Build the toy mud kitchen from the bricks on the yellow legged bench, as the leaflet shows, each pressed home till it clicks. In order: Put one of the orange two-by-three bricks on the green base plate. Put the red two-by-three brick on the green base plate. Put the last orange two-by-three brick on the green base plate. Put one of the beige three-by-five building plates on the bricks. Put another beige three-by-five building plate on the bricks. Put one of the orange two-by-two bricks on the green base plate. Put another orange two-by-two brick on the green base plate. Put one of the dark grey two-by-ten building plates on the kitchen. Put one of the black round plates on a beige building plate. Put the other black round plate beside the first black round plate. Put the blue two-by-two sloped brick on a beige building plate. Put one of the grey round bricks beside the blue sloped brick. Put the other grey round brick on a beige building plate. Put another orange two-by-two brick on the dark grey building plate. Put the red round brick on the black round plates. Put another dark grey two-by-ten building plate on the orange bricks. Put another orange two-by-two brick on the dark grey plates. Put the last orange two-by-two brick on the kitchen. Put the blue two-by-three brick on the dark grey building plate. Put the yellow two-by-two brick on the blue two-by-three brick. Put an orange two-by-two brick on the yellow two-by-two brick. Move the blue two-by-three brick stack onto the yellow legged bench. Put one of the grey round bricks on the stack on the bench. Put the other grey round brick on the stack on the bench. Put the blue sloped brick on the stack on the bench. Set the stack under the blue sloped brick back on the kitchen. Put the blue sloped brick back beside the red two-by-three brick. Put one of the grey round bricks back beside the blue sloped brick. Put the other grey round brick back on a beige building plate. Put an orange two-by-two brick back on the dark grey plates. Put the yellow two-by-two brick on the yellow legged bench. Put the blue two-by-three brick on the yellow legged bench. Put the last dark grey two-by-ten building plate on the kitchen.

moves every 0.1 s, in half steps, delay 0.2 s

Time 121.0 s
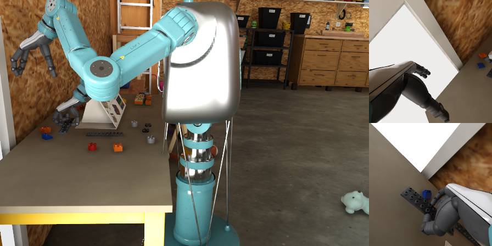C518 R380615569500600500401500488016t517525607i517567608m506544564e450548625 L383546502500600500600500492096t515512623i521394624m504394625e447540456

R481430505
R476410508
R474400508498502500500
R475396506e476448512
R474394508e476444508
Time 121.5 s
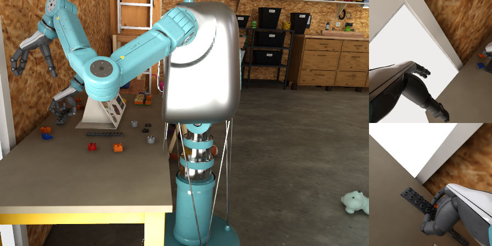C518 R376601570500600500401500488016t517525607i517567608m506544564e447543629 L383546502500600500600500492096t515512623i521394624m504394625e447540456

R474394508e479444506
R476396512e481446507
R479396519500500500500e484446509
R484400534e490450523
R494406548
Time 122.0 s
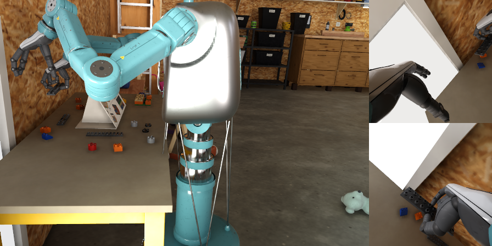C518 R369573572500600499401499489016t517525607i517567608m506544564e442529631 L383546502500600500600500492096t515512623i521394624m504394625e447540456

R505422568
R514436582498500502500
R527458594
R534474599
R537490602500502498500e541502592
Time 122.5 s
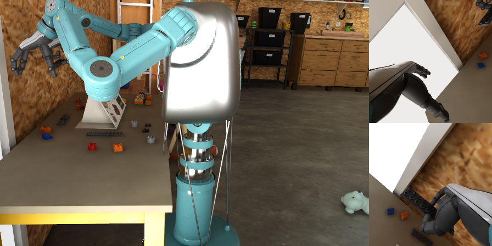C518 R369550586499600498401498489016t517525607i517567608m506544564e441520643 L383546502500600500600500491096t515512623i521394624m504394625e447540456

R539498602e548502589
R542502600e554506586
R542502600498500500500e559506581
R542502600
R541500602
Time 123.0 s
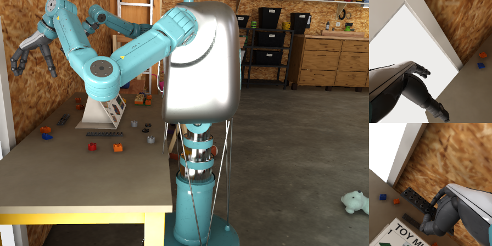C518 R379547613498600498401498490016t517525607i517567608m506544564e453520667 L383546502500600500600500491096t515512623i521394624m504394625e447540456

R542500600
R542500600
R542502600500502500500
R541502602
R541500602
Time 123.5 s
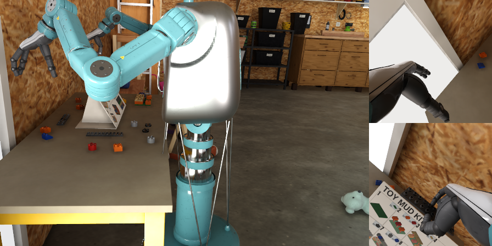C518 R390547639498600497401498490016t517525607i517567608m506544564e471521685 L383546502500600500600500491096t515512623i521394624m504394625e447540456

R542500600498500500500
R542500600
R540498600
R540500600
R542502600
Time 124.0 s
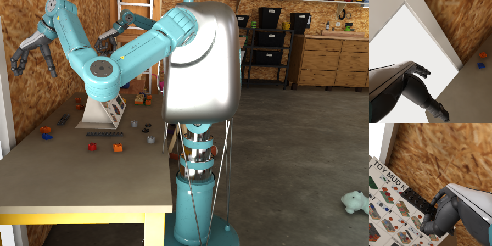C518 R401547666497600496400497491016t517525607i517567608m506544564e492518696 L383546502500600500600500491096t515512623i521394624m504394625e447540456

R541500602500502500500
R541498602
R542500600
R542500600498500500500
R542502600
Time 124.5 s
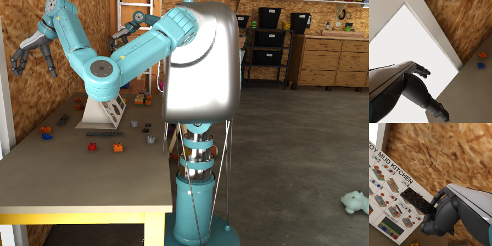C518 R412547693497600496400497491016t517525607i517567608m506544564e508512700 L383546502500600500600500491096t515512623i521394624m504394625e447540456

R542506600500502500500
R544516597
R547528591
R549544581500500500500
R549562569
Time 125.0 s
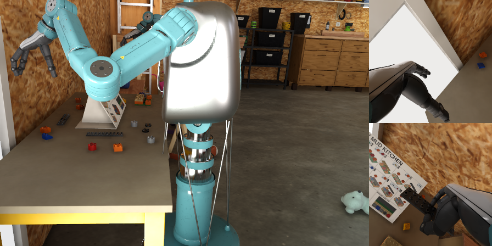C518 R423548719497600495400496492016t517525607i517567608m506544564e514509700 L383546502500600500600500491096t515512623i521394624m504394625e447540456

R546578552
R543590534500502500500
R540598517
R536602504
R533604496500500500500
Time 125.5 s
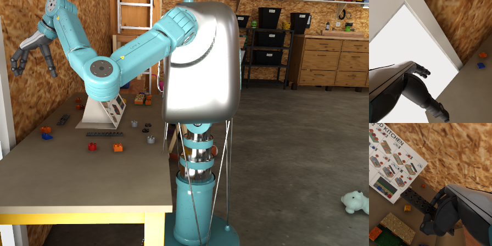C518 R436566736496600494400496493016t517525607i517567608m506544564e517510700 L383546502500600500600500491096t515512623i521394624m504394625e447540456

R530606493
R528606493
R526606492498500500500e481542495
R521604494e477554490
R513594496e476566486
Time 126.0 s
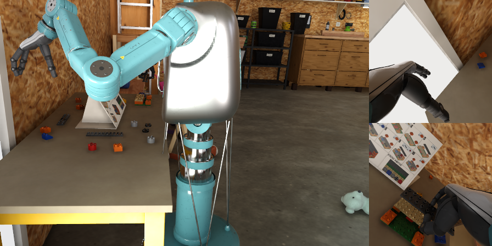C518 R444593735496600494400496493016t517525607i517567608m506544564e517516699 L383546502500600500600500492096t515512623i521394624m504394625e447540456

R511576496e483562483
R504548499e488546486
R502526500
R500514500
R500506500
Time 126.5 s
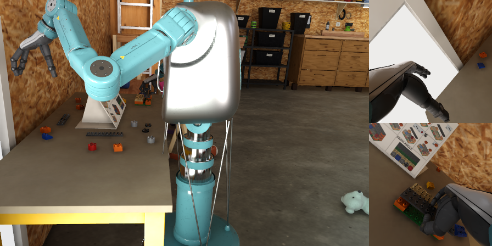C518 R448615734496600493400496493016t517525607i517567608m506544564e511531696 L383546502500600500600500492096t515512623i521394624m504394625e447540456

R500504500
hold
R498500500500500502500
hold
hold
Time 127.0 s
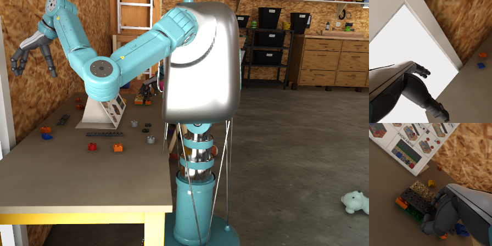C518 R448617734496600493400496493016t517525607i517567608m506544564e510533695 L383546502500600500600500492096t515512623i521394624m504394625e447540456

R502502500498500500500
R504506499496502499500
R504508499494502499500e495518491
R504506499e497520493
R504504501498500500500
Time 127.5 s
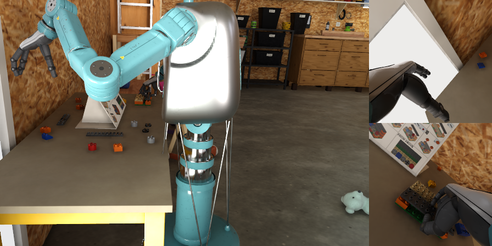C518 R448618734496600491400495494016t517525607i517567608m506544564e510534695 L383546502500600500600500492096t515512623i521394624m504394625e447540456

hold
hold
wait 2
R500502500
R498504500
hold
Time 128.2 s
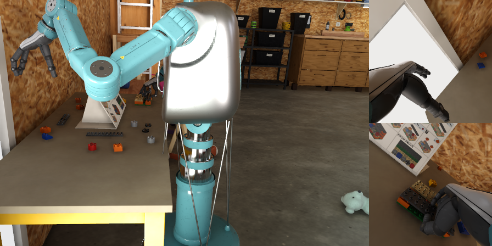C518 R449619734496599489400495494016t517525607i517567608m506544564e509536694 L383546502500600500600500492096t515512623i521394624m504394625e447540456

R500502500
R500504500
R500504500
R500506500
R500506500
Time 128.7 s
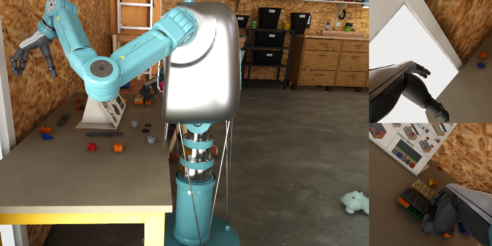C518 R449619734496599490400495494016t517525607i517567608m506544564e509537693 L383546502500600500600500492096t515512623i521394624m504394625e447540456

R500506500498500500500
hold
hold
hold
R502504500
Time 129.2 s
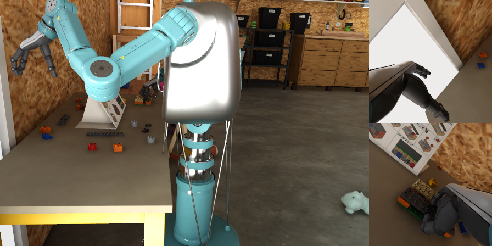C518 R449620734496599489400495494016t517525606i517567608m506544564e507538693 L383546502500600500600500492096t515512623i521394624m504394625e447540456

R502504500500498500500
hold
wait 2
R502502498t500502500i501497499
R502500498t499500500i500499500
Rt500499500i500501500
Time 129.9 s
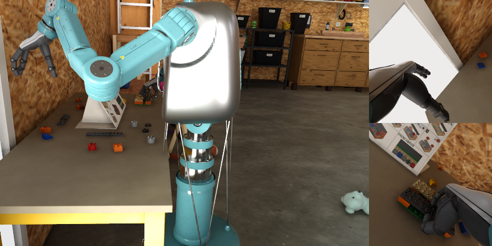C518 R449620734496599489400495493016t517525606i517567608m506544564e507538693 L383546502500600500600500492096t515512623i521394624m504394625e447540456

R500498502502500500500t500498500i500502500
R500492502507500497500t500497500i500503500
R500484500511500494500t500504499i500496499m500499510
R500482500515500494500t500512496i501489495m500499508
R500484502515500496500t502519494i503482492m500500503
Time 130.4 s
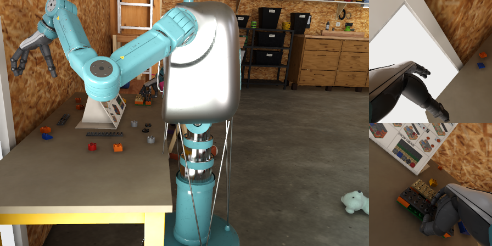C518 R449619734496600491400496493019t517523607i518570608m506544564e509537694 L383546502500600500600500492096t515512623i521394624m504394625e447540456

R500492502509500497500t500501501i500499501m500500504
Rt500496503i499501504
Rt500494504
Rt500500501
Rt500501499i500498499m500501500
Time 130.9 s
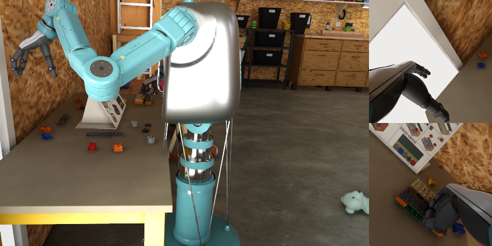C518 R449616735500600500400500493004t518533605i518560606m506543573e514530696 L383546502500600500600500492096t515512623i521394624m504394625e447540456

R500502500t501508496i502491496m500500498
R500506500t500502499i500498499m500501500
R500510500t500505499i500497499m500500498
R500512500t499498502i499505502m500500501
R500514500i499504502
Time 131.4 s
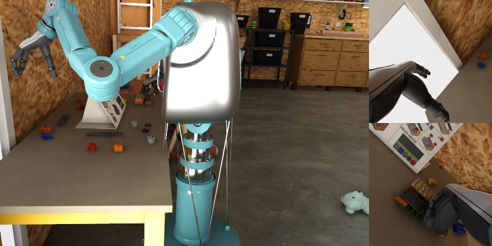C518 R449617735500600500400500493000t518536604i519556606m506544574e514531696 L383546502500600500600500492096t515512623i521394624m504394625e447540456

R500518500
R500526498t499497502i499504502
R502532498t499496503i499504503
R502534498i499505504
R502530498t500496504
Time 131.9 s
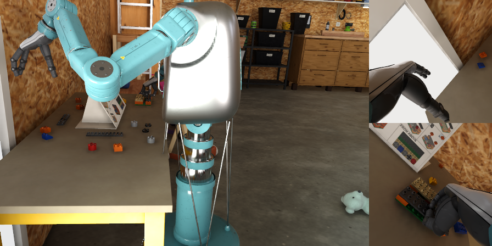C518 R449619735499600500400499493000t518536604i519558605m506543574e512533695 L383546502500600500600500491096t515512623i521394624m504394625e447540456

R502530498t499496505i498506505
R502530498498500498500i498507505
Rt499495506
R504528499t499492506i498511505
R504516499t499491507i498512506
R504500499t499490507i498512506
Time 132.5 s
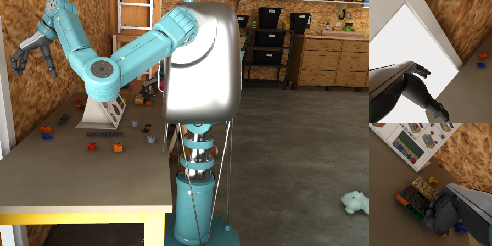C518 R449619735499600500400499494000t518535604i519558606m506543574e512534695 L383546501500600500600500492096t515512623i521394624m504394625e447540456

R504484499t499490506i499507503
R504466499t499491505i501496498
R500456498t500497501i501493497
R500458498t501504497i501494497
R500474500t501506496
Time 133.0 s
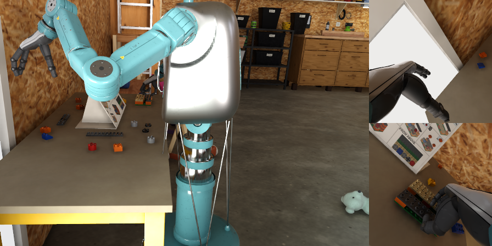C518 R449614735500600500400500494015t517525611i517567610m506543574e515529697 L383546502500600500600500492096t515512623i521394624m504394625e447540456

hold
Rt500503498
hold
R501500496500498500500
R501494482500492500500
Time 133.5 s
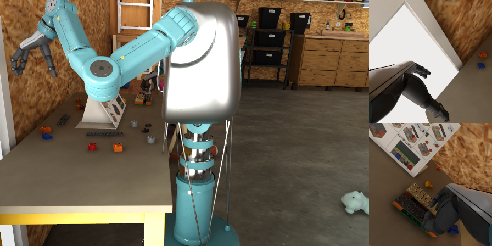C518 R449610735500600500400500493007t518531607i518563608m506543574e517524698 L383546502500600500600500492096t515512623i521394624m504394625e447540456

R504488462500484500500t500496500i500503500
R507488434500472500500t499491501i499509500
R509492412500462500500t498488501i498512500
R511496400500458500500
R512498395498456500500t499495500
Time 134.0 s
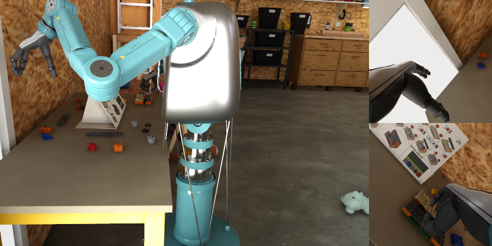C518 R450607724500600500402500478015t517526607i517569608m506543574e519519699 L383546502500600500600500492096t515512623i521394624m504394625e447540456

R510500392498454500500t500498499
R510500392498454500500
R512500395498456500500
R512500395498456500500
R510500394500456500500
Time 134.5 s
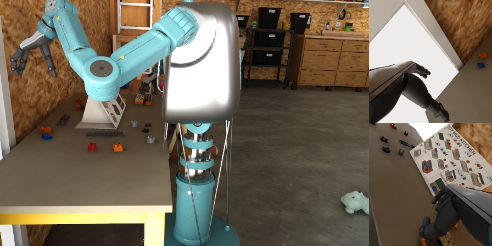C518 R453607697500600500419500441026t516519606i516576608m506543574e521511700 L383546502500600500600500492096t515512623i521394624m504394625e447540456

R508500392500456500500
R510500392498456500500
R510500394498456500500
R510500394498454500500
R512500395500454500500
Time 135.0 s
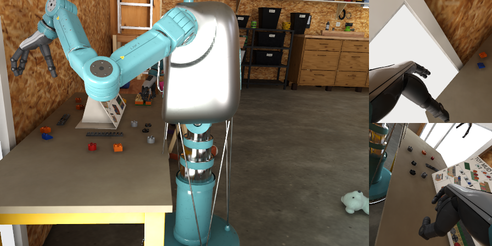C518 R456607668500600500449500414026t516519606i516576608m506543574e521514699 L383546502500600500600500492096t515512623i521394624m504394625e447540456

R512500395500456500500e476558488
R510500394500456500500e468562484
R510504394500456500500
R510510394498456498500
R509518400498458498500
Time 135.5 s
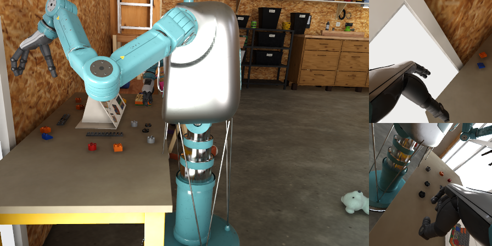C518 R458607640500600500488500401026t516519606i516576608m506543574e516528697 L383546502500600500600500492096t515512623i521394624m504394625e447540456

R509528412500462500500
R506536442500472500500
R503536472500484500500
R501524492500492500500
hold
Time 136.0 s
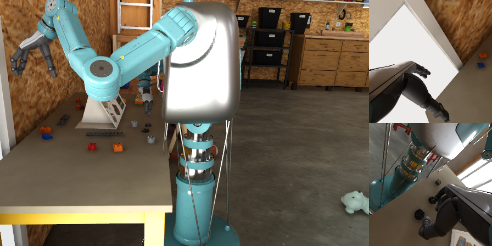C518 R460614619500600500520500402026t516519606i516576608m506543574e505548687 L383546502500600500600500492096t515512623i521394624m504394625e447540456

hold
hold
R500512500
R500526500
R500536500
R500540500
